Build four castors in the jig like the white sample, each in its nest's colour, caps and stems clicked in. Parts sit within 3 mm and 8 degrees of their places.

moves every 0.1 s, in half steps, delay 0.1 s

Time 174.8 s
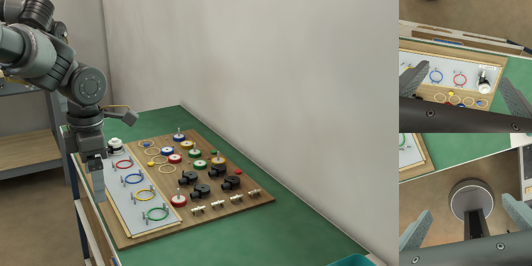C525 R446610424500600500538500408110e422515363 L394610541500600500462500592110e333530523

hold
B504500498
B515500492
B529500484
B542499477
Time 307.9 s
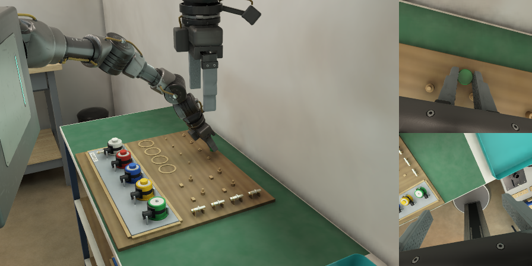C525 R501561417500600500520500402110e465467363 L513670581545586523544501410022e435572549

L451480393e454464529
L450484391e462476521
L451486388e471484514
L451486388
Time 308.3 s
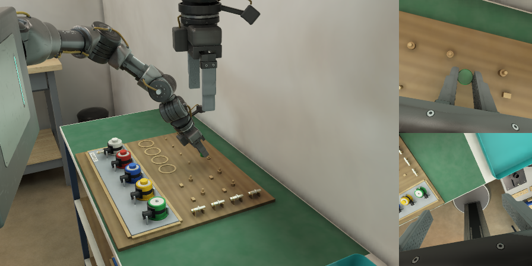C525 R501561417500600500520500402110e465467363 L503666560545586523544501410022e425565556

L450486386
L449486389
L450484391
L452484390
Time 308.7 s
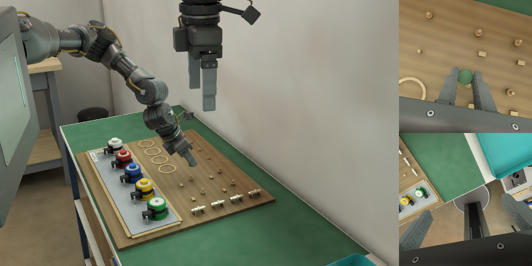C525 R501561417500600500520500402110e465467363 L493663538545586523544501410022e422564557

L451486388e535512485
L451486388e556512474
L450486391
L455486397
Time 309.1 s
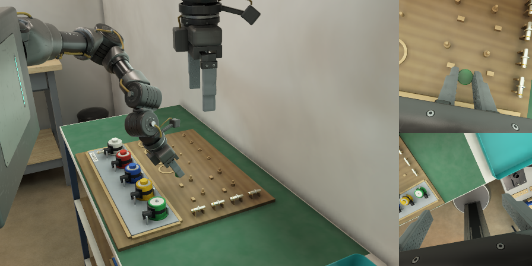C525 R501561417500600500520500402110e465467363 L483659516545586522544500410022e428566555

L458490407
L463490418e639510402
L469492428e649494379
L476494438501498502500e662464345
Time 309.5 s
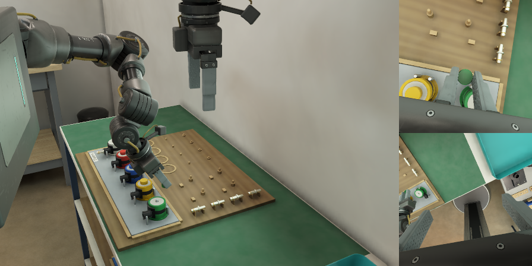C525 R501561417500600500520500402110e465467363 L475657498546586521543499410022e448570542

L479496444e659450311
L484506463e616460333
L489516479e561486385
L494520492e523502444
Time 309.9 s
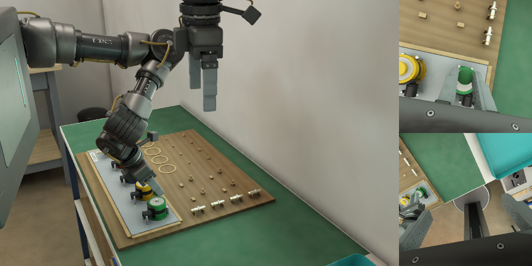C525 R501561417500600500520500402110e465467363 L471657488545587521544499410022e475563511

Le507502479
hold
hold
hold
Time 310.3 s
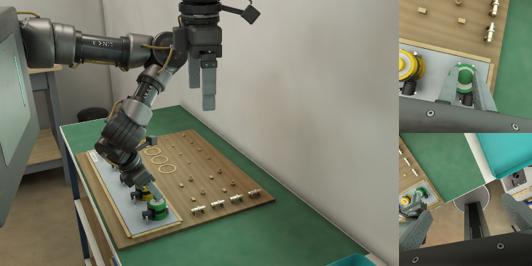C525 R501561418500600500520500402110e465467363 L470659488545587522544500410022e479563504

hold
hold
hold
L500500500
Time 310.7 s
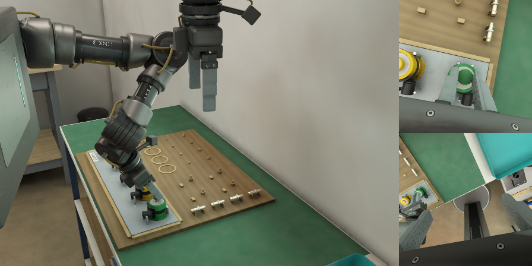C525 R501561417500600500520500402110e465467363 L470659488545587522544500410022e479563504

hold
hold
hold
L498498496
